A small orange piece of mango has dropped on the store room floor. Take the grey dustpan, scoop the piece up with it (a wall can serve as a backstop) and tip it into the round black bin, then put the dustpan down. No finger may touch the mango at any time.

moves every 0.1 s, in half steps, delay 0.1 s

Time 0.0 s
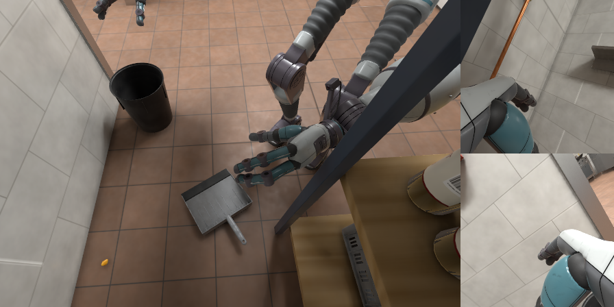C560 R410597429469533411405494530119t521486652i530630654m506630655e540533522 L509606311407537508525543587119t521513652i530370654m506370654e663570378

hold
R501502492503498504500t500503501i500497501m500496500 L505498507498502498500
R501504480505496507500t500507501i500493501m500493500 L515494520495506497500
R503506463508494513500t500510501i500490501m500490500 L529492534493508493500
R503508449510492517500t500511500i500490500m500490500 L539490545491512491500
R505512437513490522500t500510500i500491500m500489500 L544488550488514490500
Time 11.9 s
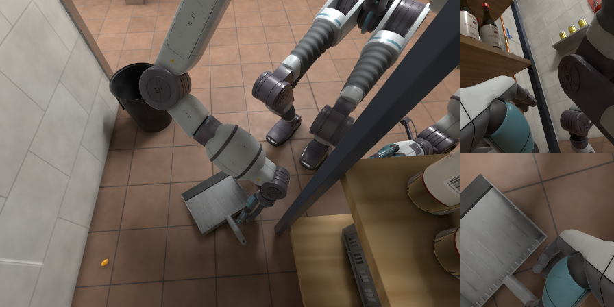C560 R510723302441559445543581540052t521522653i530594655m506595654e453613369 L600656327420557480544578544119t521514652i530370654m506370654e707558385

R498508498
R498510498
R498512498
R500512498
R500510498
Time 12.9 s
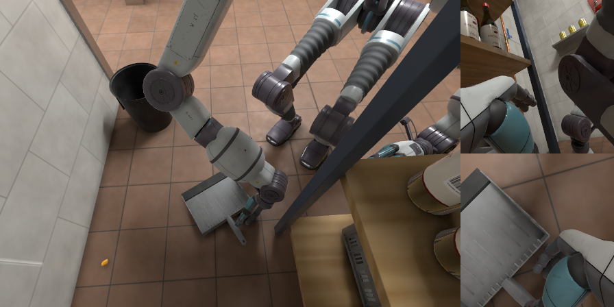C560 R510728301441559445543581540052t521522653i530594655m506595654e455614369 L600656327420557481544578544119t521514652i530370654m506370654e707558385

R500508500
R500508500
R500508500
R500508500
R500508500
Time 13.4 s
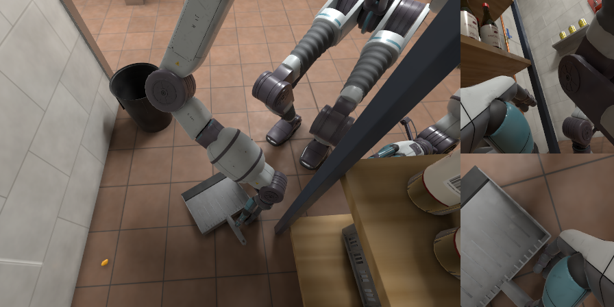C560 R510730301441559445543581540052t521522653i530594655m506594654e456615369 L600656327420557481544578544119t521514652i530370654m506370654e707558385

R500500500
R498498498
hold
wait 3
R493498495m500501501
R484498490
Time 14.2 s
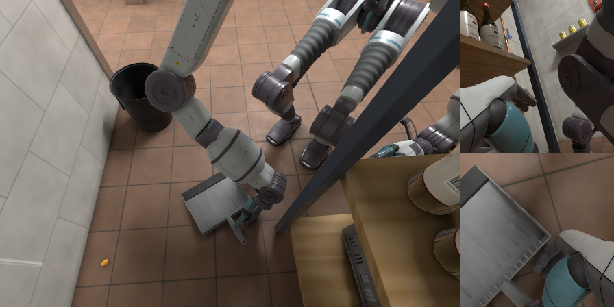C560 R510730301441559445543581540052t521522653i530594655m506594654e456615369 L600656327420556481544578544119t521514652i530370654m506370654e707558385

R478498485
R475500483
R473500482m500499499
R473500482500502500500
R477500483
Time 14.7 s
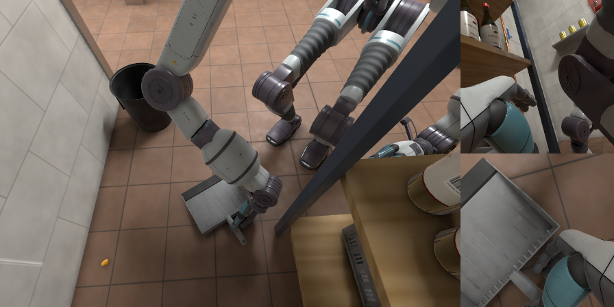C560 R504730298441559445543581540052t521522653i530594655m506595655e454613368 L600656327420556481544578544119t521514652i530370654m506370654e707558385

R482500486
R489500492
R491498493
hold
hold
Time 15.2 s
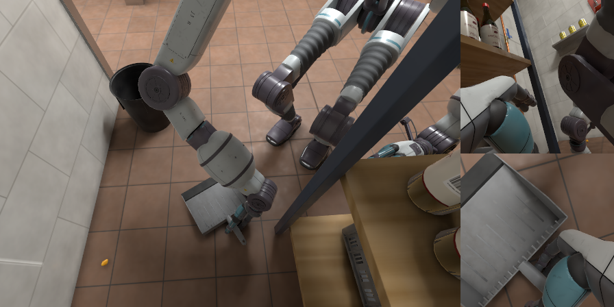C560 R500730295440559445543581540052t521522653i530594655m506594654e453612368 L600656327420557481544578544119t521514652i530370654m506370654e707558385

hold
R503498504494500503500t500503500i500496500m500497500
R505494505491500507500t500505500i500494500m500496500
R505490509486500514500m500496500
R507488509482500517500t500504500i500494500m500496500
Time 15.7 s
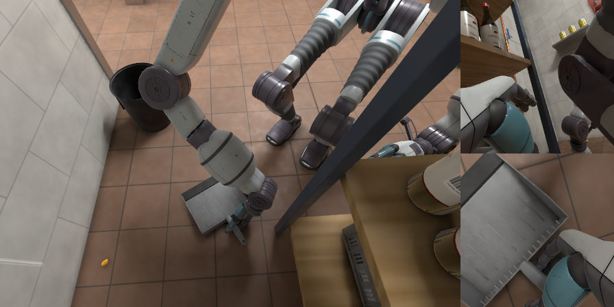C560 R500729295439555444541583537046t522524653i530590655m506591654e453613369 L600656327420557480544578544119t521514652i530370654m506370654e707558385

R508488513479500519500t500504500i500499499m500496500e515516508
R508486511477500522500t500504500m500496500
R507488509477500522500t500504500i500501500m500496500
R508490511477500522500t500504500i500501500m500499500
R505490509477500522500t500504500m500501500
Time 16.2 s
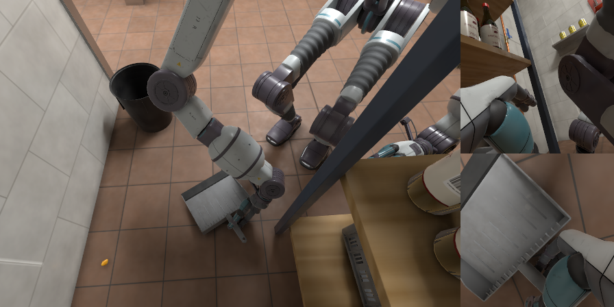C560 R501725297431533436526594521037t522530653i530589654m506586654e457617371 L600656327420557481544578544119t521514652i530370654m506370654e707558385

R505490507477500522500t500504500e531528522
R505494507477500520500t500504500e535534533
R505496507479500519500t499504500i500501500e535530529
R503498504484500516500e529522520
R502500502488500512500t500503500
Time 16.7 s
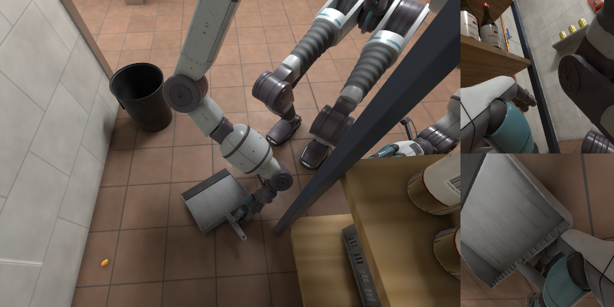C560 R502721299427507432508600501033t522536653i530591654m506588655e465624376 L600656327420557481544578544119t521514652i530370654m506370654e707558385

Rt500503500e512510512
Rt500503500
Rt500503500
Rt500503500
Rt500503500
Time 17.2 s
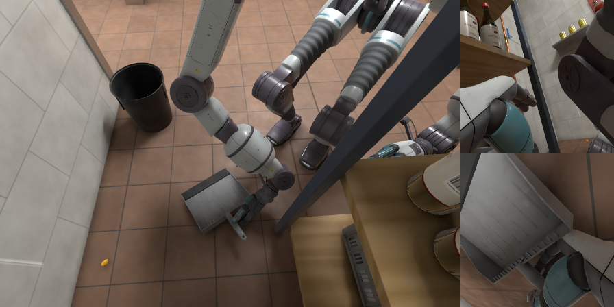C560 R502721299427499432503600496029t521540653i530592655m506588655e469626379 L600656327420557481544578544119t521514652i530370654m506370654e707558385

Rt500503500
Rt500503500
Rt500503500
Rt500503500
Rt500503500
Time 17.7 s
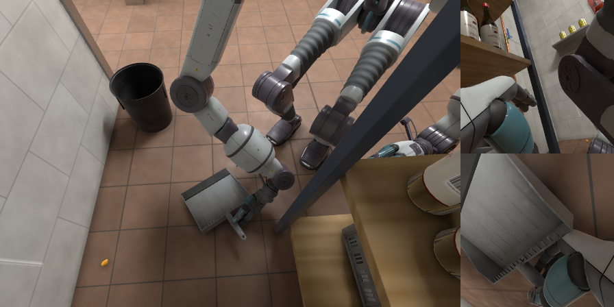C560 R502721299427499432503600496025t522545653i530592655m506588655e469626379 L600656327420557481544578544119t521514652i530370654m506370654e707558385

Rt500503500
Rt500503500
Rt499503500
Rt499503500
Rt501508497i500493499m500496499
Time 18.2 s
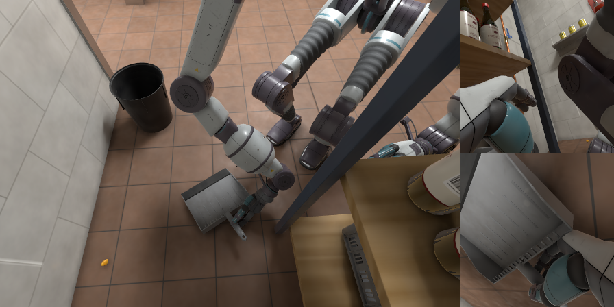C560 R502721299427499432503600496020t522549653i530592655m506588655e469626379 L600656327420557481544578544119t521514652i530370654m506370654e707558385

Rt502518492i500486498m500492498
Rt503526487i500480495m500489496
hold
Rm500490497
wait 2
R495492493500498502500
R488482486503496504500
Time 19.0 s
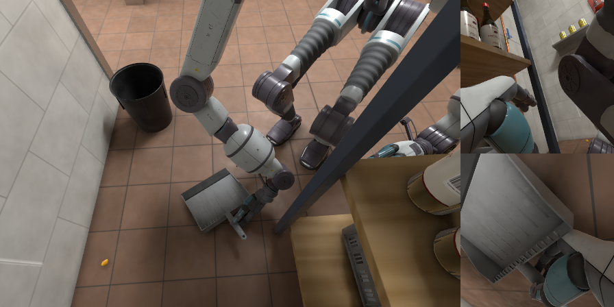C560 R502721299427499432503600496016t522551652i530589654m506586654e468626379 L600656327420557481544578544119t521514652i530370654m506370654e707558385

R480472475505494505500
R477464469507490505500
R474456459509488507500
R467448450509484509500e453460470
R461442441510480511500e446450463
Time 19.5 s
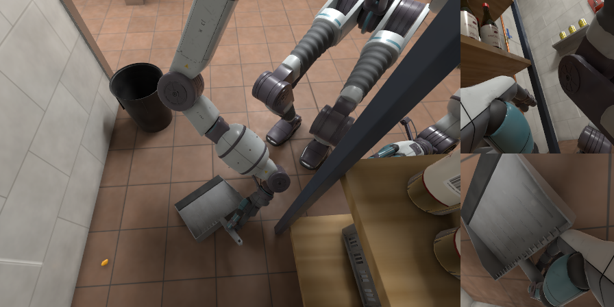C560 R497713292432500427500600500015t525552652i529591654m505585654e461621376 L600656327420556480544578544119t521514652i530370654m506370654e707558385

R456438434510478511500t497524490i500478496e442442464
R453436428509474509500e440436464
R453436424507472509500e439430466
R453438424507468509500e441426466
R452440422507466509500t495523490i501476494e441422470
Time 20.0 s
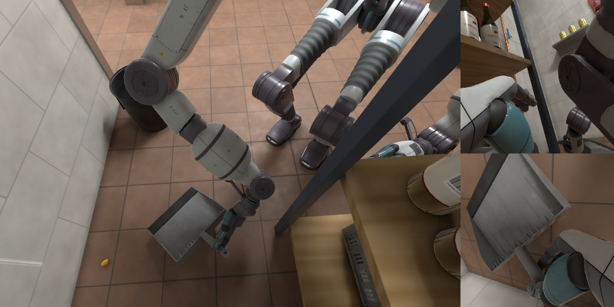C560 R486696272451502413491599507015t526553652i528593655m505584654e446606367 L600656327420556480544578544119t521514652i530370654m506370654e707558385

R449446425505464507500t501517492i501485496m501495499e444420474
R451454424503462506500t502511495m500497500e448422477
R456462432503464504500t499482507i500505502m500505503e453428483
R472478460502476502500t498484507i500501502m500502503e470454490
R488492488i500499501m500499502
